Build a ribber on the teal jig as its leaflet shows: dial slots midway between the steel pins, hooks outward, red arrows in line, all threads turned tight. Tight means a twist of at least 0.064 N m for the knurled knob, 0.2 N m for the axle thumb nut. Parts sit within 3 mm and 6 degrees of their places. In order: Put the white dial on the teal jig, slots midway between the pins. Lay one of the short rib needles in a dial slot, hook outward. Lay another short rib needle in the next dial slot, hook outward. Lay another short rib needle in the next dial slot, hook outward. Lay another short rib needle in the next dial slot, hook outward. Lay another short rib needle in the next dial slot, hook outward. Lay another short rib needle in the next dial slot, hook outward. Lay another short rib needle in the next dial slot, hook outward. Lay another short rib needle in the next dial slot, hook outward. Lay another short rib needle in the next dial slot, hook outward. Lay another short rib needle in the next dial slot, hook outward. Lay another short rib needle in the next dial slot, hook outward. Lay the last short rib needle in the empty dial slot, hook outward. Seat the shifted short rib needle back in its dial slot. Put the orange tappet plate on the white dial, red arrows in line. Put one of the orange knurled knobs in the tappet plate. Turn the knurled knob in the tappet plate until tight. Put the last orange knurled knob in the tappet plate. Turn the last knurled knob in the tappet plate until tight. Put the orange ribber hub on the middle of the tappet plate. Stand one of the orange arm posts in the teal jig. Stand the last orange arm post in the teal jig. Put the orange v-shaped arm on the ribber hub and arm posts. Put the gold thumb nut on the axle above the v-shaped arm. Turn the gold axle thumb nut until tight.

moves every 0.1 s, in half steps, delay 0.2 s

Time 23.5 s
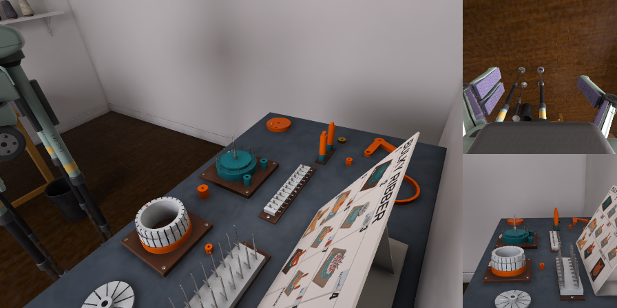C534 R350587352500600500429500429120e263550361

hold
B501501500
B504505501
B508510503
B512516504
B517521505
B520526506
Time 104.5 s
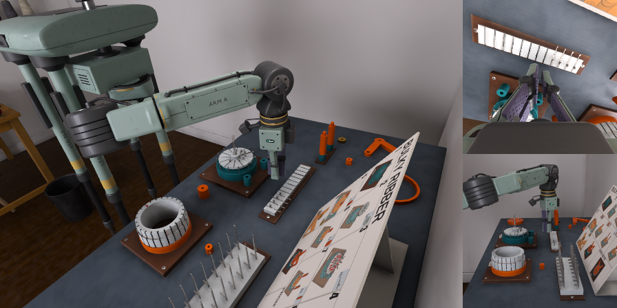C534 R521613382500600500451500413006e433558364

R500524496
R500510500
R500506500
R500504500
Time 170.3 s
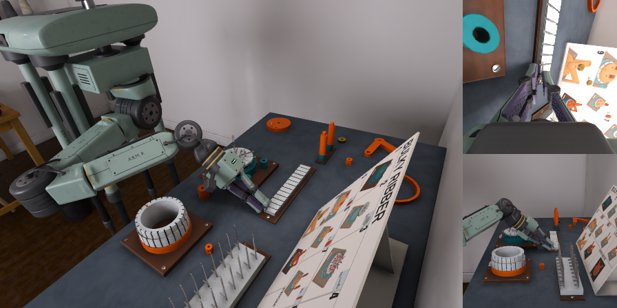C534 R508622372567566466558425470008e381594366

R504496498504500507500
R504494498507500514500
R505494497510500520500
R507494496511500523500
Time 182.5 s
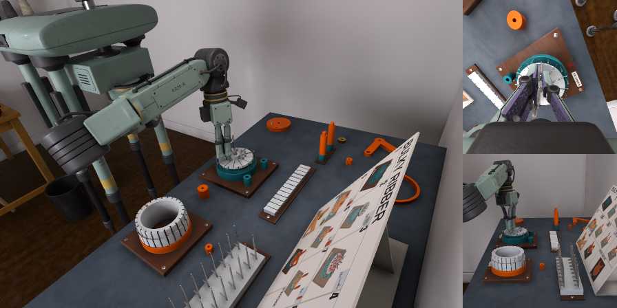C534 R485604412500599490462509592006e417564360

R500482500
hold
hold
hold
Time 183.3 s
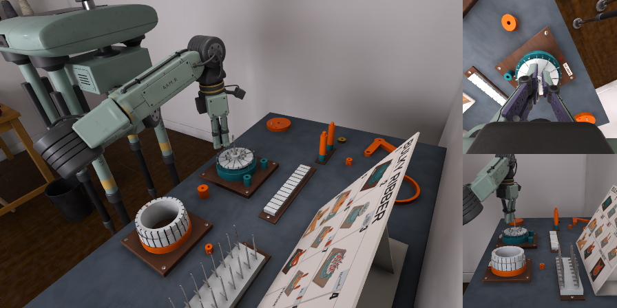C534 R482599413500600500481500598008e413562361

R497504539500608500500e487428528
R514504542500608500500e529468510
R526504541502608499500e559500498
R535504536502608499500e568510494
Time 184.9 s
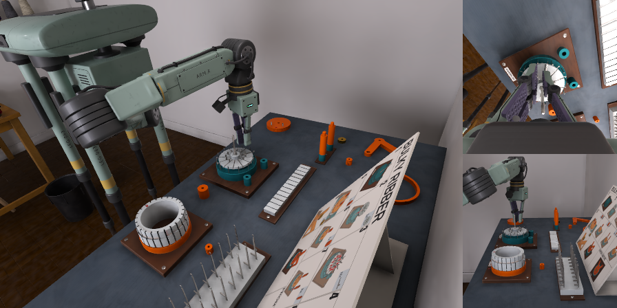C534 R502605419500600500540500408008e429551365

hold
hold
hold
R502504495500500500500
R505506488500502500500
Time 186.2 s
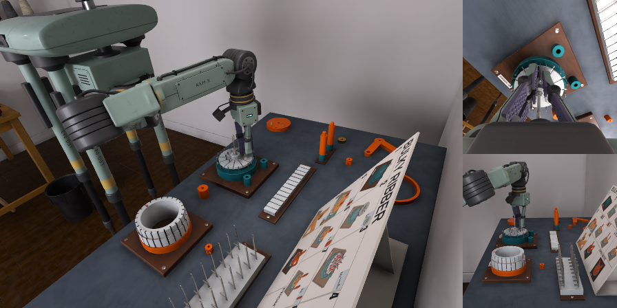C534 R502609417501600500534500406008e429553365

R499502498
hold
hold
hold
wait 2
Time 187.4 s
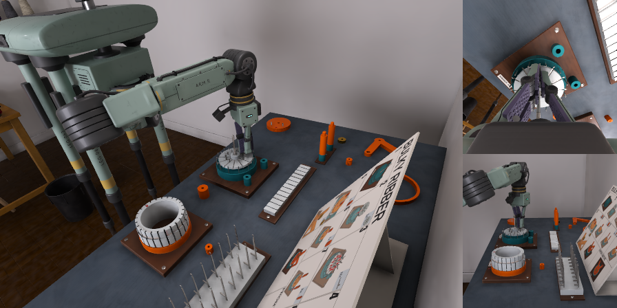C534 R502609417500600500534500406001e428553364

R500496500
R498494501
R496494506502500495500
R495498512505500491500
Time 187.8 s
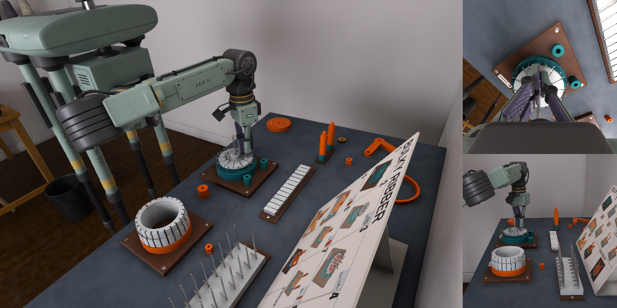C534 R502609417501600500534500406001e428553365

R495500509
R497500504501500497500
hold
hold
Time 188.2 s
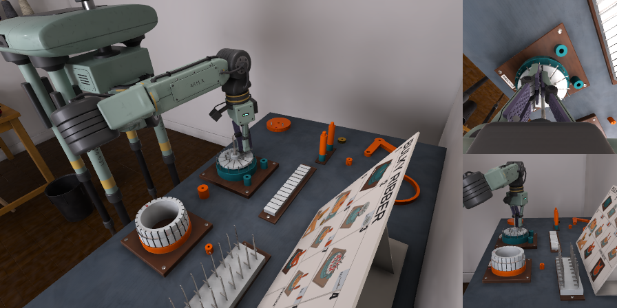C534 R501609419505600502534500406001e426554364

hold
R503502496508500503500e496506497
R503504492516500506500
R504504489520500508500
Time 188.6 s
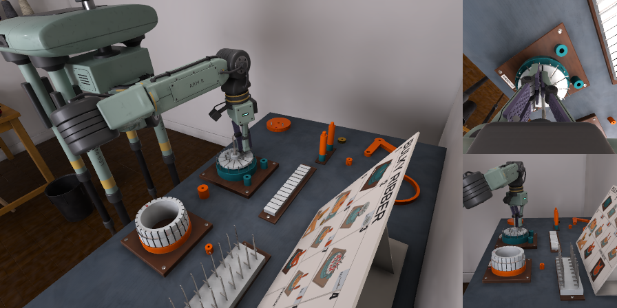C534 R501609419504600503534502406001e426555364

R504502489519500506500
hold
hold
R500498500500500500500
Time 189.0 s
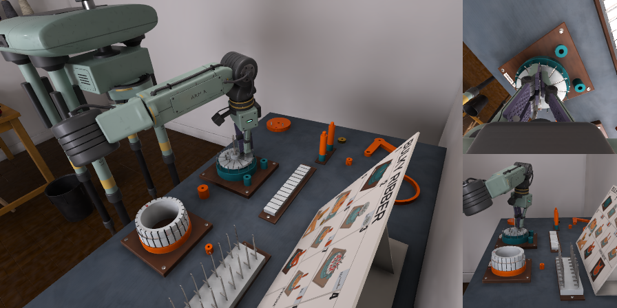C534 R502609416500599516534515407001e424560362

hold
R500500500
hold
hold
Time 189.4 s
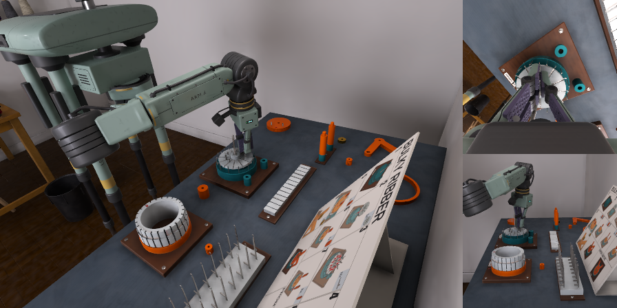C534 R502609417500599516534515407001e424560362

R500500500500502500500
R500500500500504500500
R500500500500504500500
hold
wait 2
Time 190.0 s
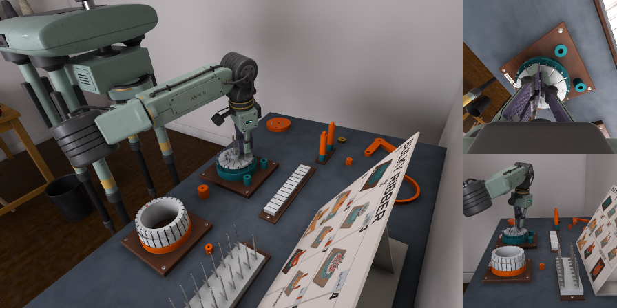C534 R502609417500599516532515406001e424560362

hold
R500500500500498500500
R500500500500496500500
hold
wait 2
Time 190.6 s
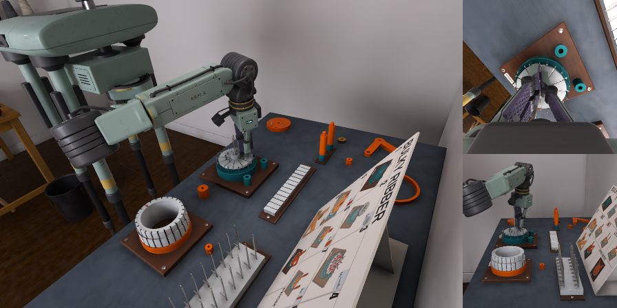C534 R502609417500599516533515407001e424560362

hold
hold
R500502500
hold
R500504500
R500504500
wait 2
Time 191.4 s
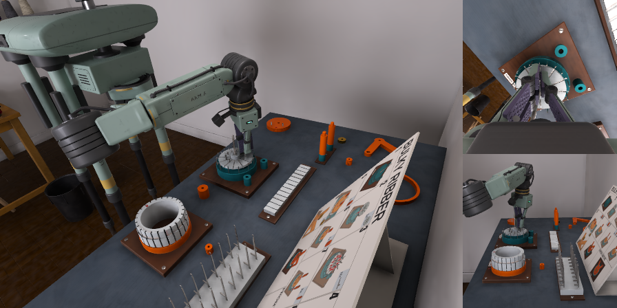C534 R502610417500599516533515407001e424561362

hold
R501500502500496500500
R499500503500494500500
R499500503500494500500
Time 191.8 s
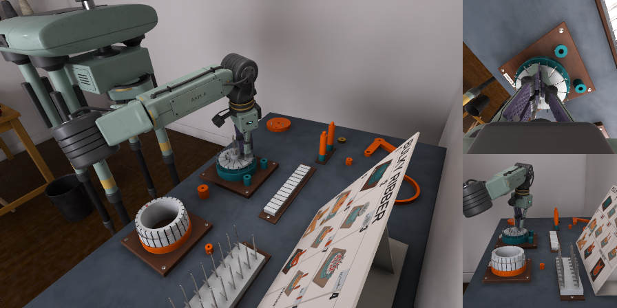C534 R502610417500599516533515407001e425561362

R498502501500498500510
R500502500
R500500500500500500504
hold
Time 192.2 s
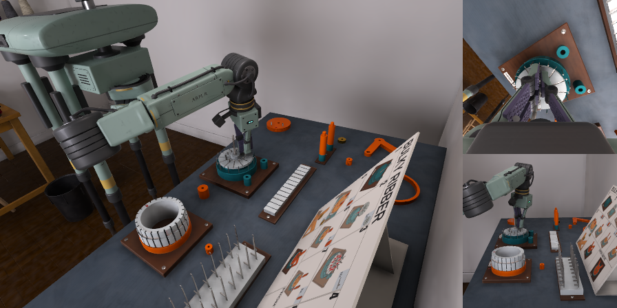C534 R502610417500599516536515408008e425561361

hold
hold
hold
hold
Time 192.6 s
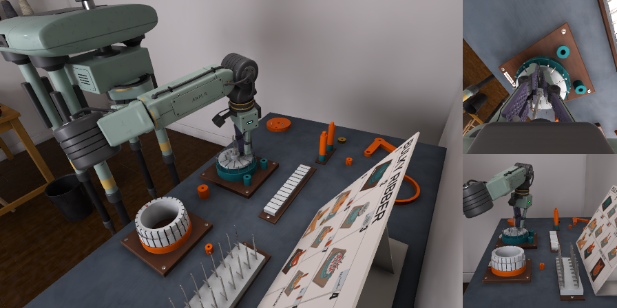C534 R502610417500599516537515408006e425561362

hold
R500494500
R500484500498500501500
R501464497491500500500e506464513
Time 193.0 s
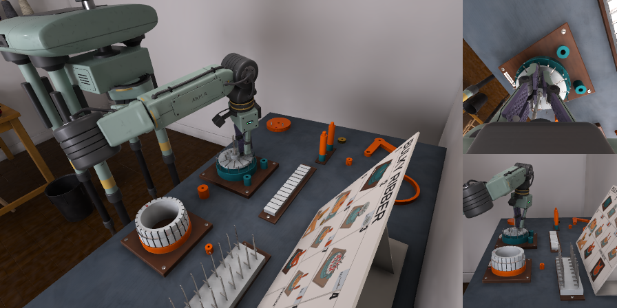C534 R502610417500599516536515408006e425561362

R501444497484500499500e507444519
R499436498479500499500e510438524
R500442500479500499500e511444523
R500464500487500500500
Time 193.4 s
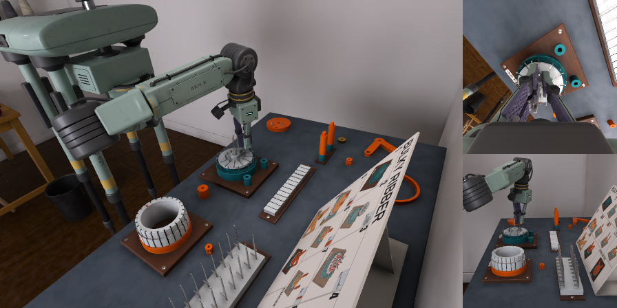C534 R502601417500600508536507407006e426552365

R500486500
hold
hold
R513500522500500500503e528504502
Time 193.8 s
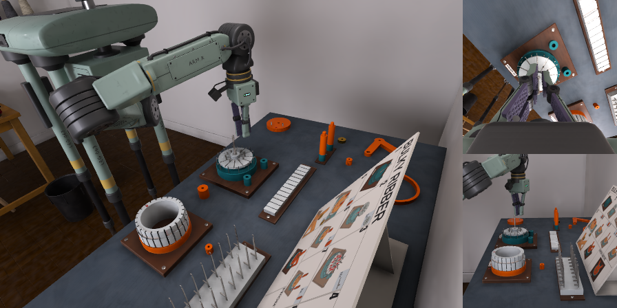C534 R502594417500600500536500407006e427547367

R525500548500500500514e560514504
R532504560e571512510
R529508559500500500520e562498517
R528508558
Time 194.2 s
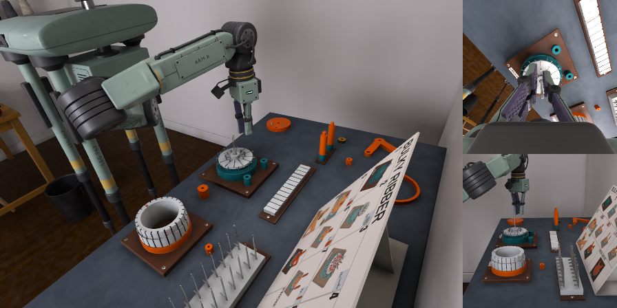C534 R505595423500600500537500407016e437549368

R531510558500500500521e562502519
R529512555e561508519
R530514557502498499520e560508522
R529514555e564522522
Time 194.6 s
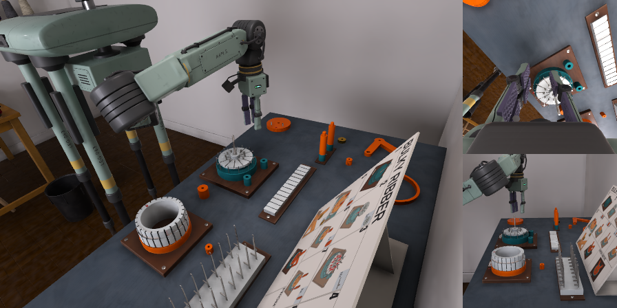C534 R511597435500600500536500407042e450548372

R528514558499500498519e567526523
R528516558e561514530
R529514555500500500522e552500533
R529516555502500499500e548500534
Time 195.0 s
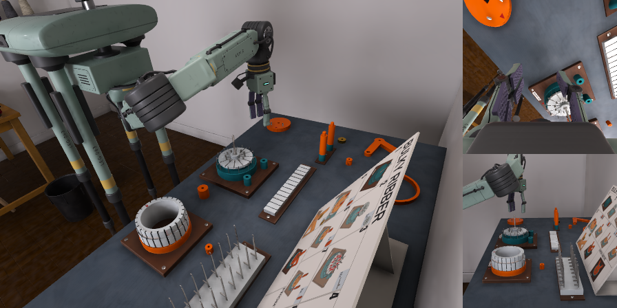C534 R517600447500600499537500407064e463552378

R530518557502500499520e547500537
R528518558
R527518556499500498525
R528520553
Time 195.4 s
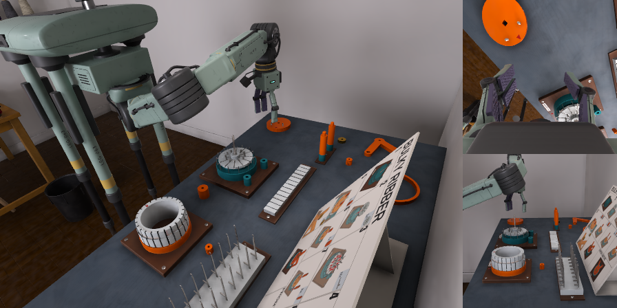C534 R524603459500600500537500407090e474552386

R529524555502500499500
R533530564e546510549
R533538568e547510555
R526544554
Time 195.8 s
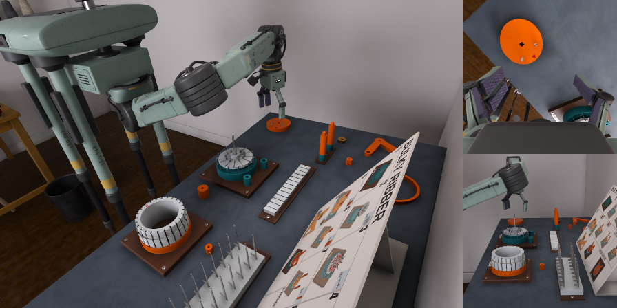C534 R530608471500600500537500407111e484554396

R517546534
R509532514
R503512505
R500504500
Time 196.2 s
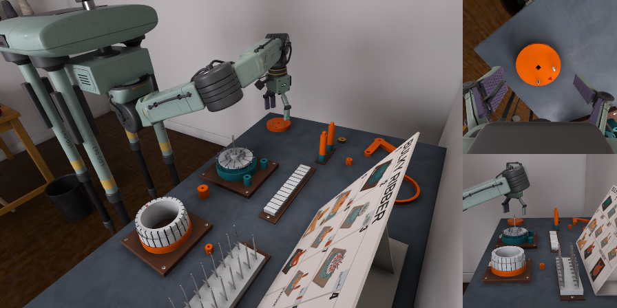C534 R535617481500600500537500407111e490557402

hold
hold
hold
R499512498
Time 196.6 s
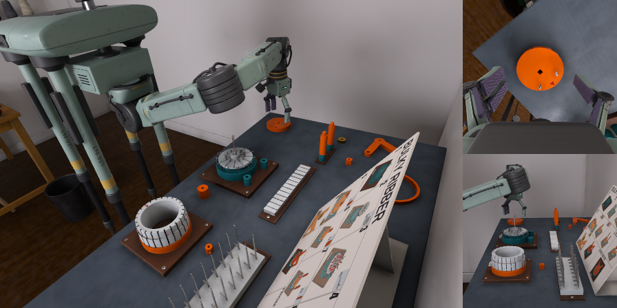C534 R535618481500600500537500407111e490558402

R499528498
R499536498
R500532500
R498522501e502504499
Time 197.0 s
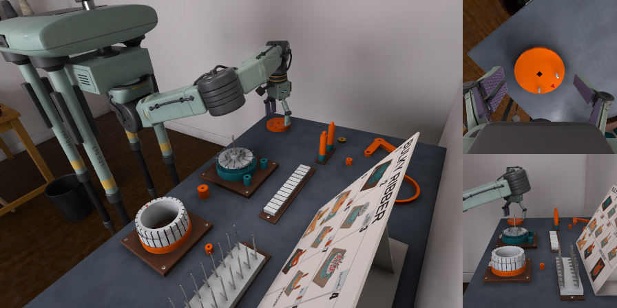C534 R535622481500600500537500407111e491560402

R500510500
R500502500
hold
hold
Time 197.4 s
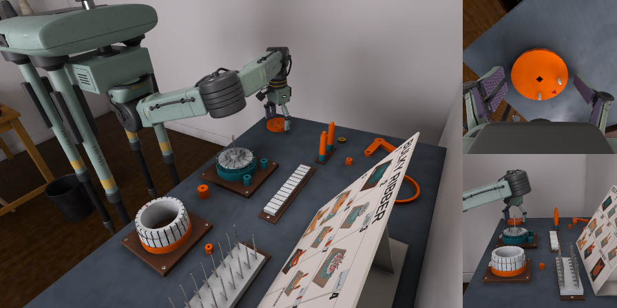C534 R534626481500600500537500407111e491561401

hold
R500500500500500500470
hold
hold
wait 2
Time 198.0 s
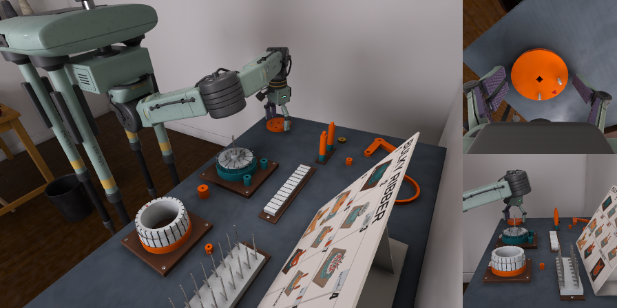C534 R534626481500600500537500407102e491561401

hold
hold
hold
R500498500
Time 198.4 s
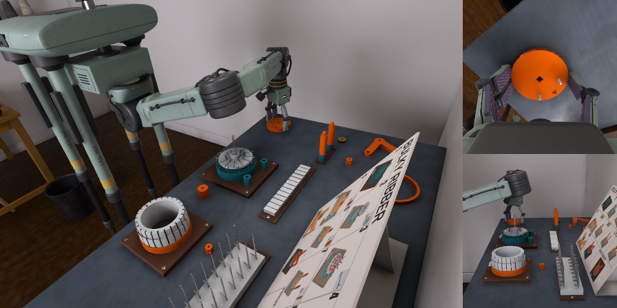C534 R534626481500600500537500407091e491561401

R500496500
R499480498500506500500
R496458493500516500500
R486440476500532500500
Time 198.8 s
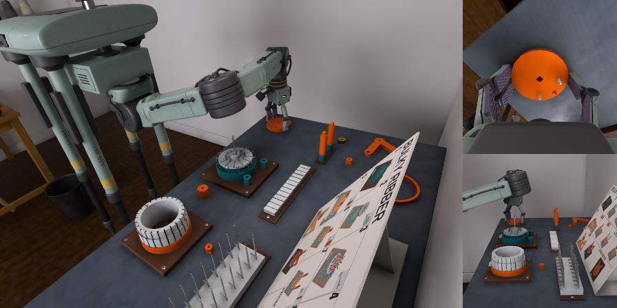C534 R534625481500600500536500407091e491560401

R470430452500548500500e463478460
R457428434500560500500e450480447
R452434423498564501500e435472440
R448442421499564503500e431478440
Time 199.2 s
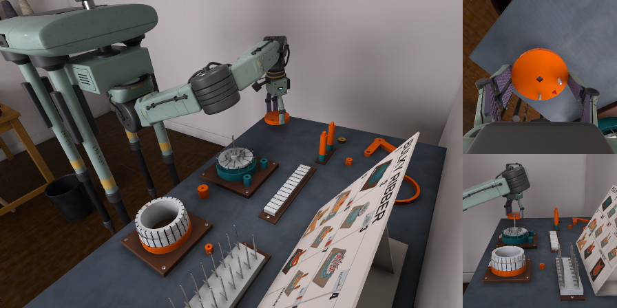C534 R530612474501600500510500401091e483555394

R447450419499564503500e433494439
R447454414499564503500e423490442
R446456413499564503500e412478447
R444458412499564503500e401472452
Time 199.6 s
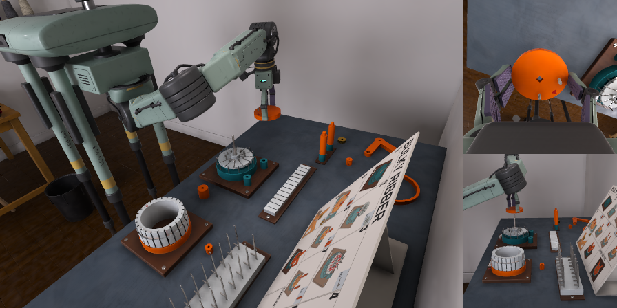C534 R520600457501600500464500407091e467551381

R445462414499562503500e398474459
R444468412501564502500e391478464
R443470410500564500500
R442474408498564501500
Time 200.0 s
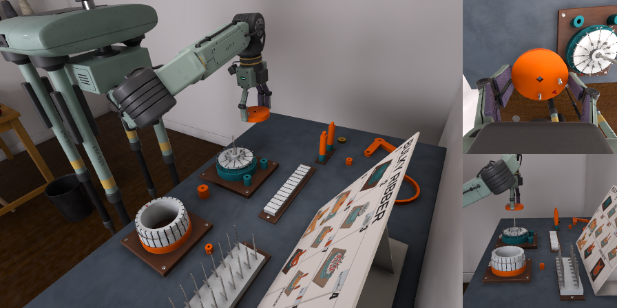C534 R508591439501600500426500432091e445546372

R445482409499562503500
R452498423499554503500
R467518450501538502500
R483524475500522500500
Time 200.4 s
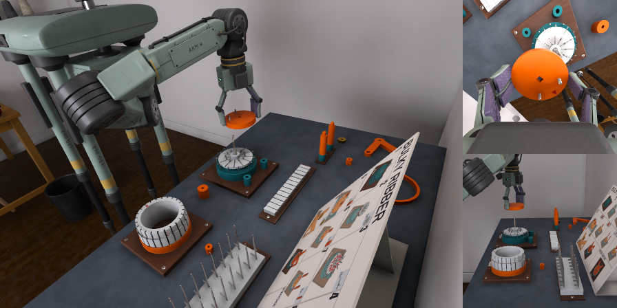C534 R498587422501600500406501467091e428545368

R495516489
R498506496
hold
hold
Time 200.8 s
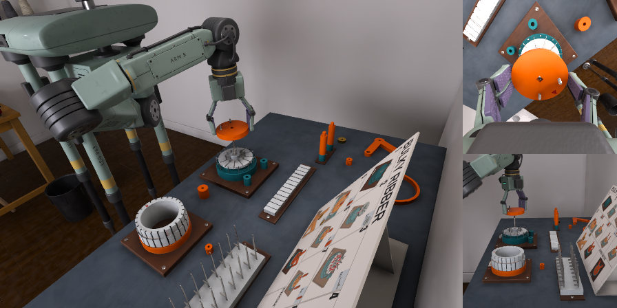C534 R493591415500600500401500486091e418547366

hold
R501502497
R500502496
R500504496
R499504498
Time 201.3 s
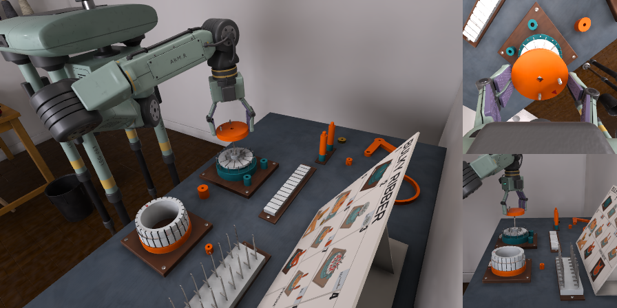C534 R493591414500600500401500486091e418547366

R500512500
R500518500e498500501
R500522500
R500522500
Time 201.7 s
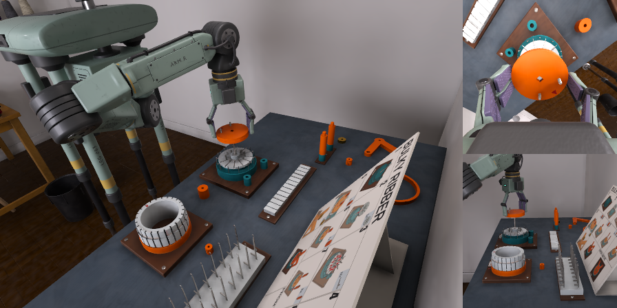C534 R493593414500600500401500486091e418548366

hold
R500504500
hold
hold
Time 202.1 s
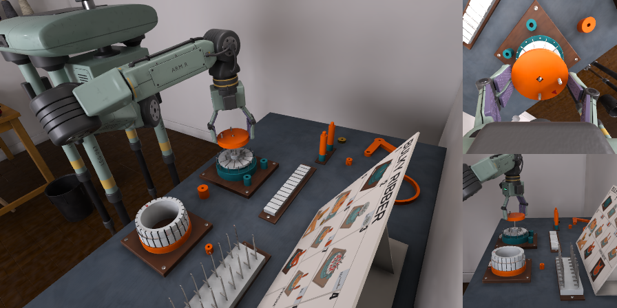C534 R493596414500600500401500486091e418549366

R500502500
hold
R500502500
R500506500
R500524500
R500542500
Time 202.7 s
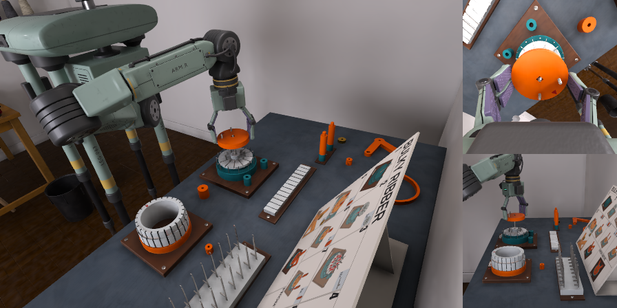C534 R493597414500600500401500486091e418549365

R500550500
R500548500
R500536500500500500500
R500524500
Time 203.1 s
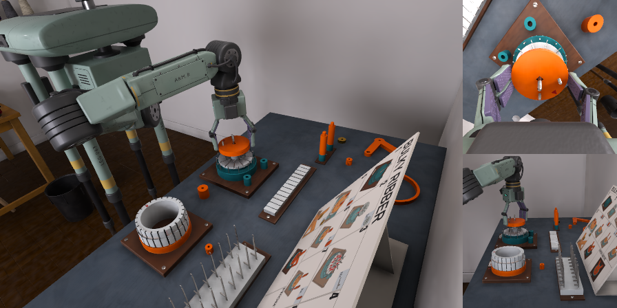C534 R493605414500600500401500486091e418553364

R500514500
R500508500
hold
hold
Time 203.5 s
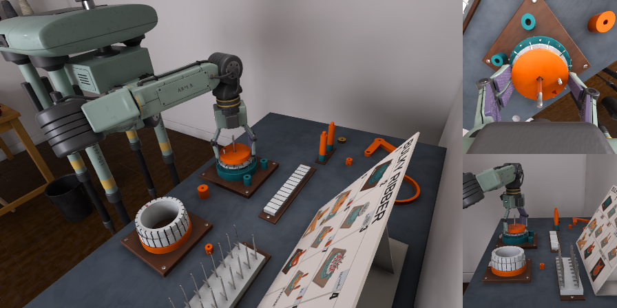C534 R493610414500600500401500486091e418555363

R500502500500500500512
hold
hold
hold
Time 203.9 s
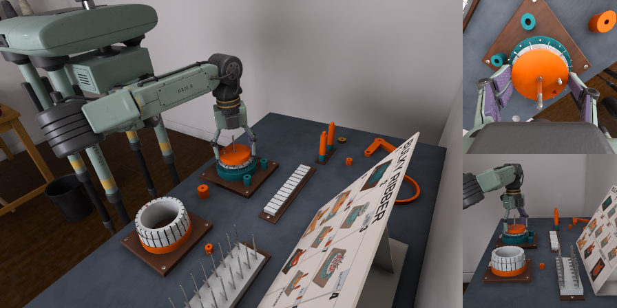C534 R493611414500600500401500486095e418555363

hold
hold
R500484500500500500497
R500456500e495476509
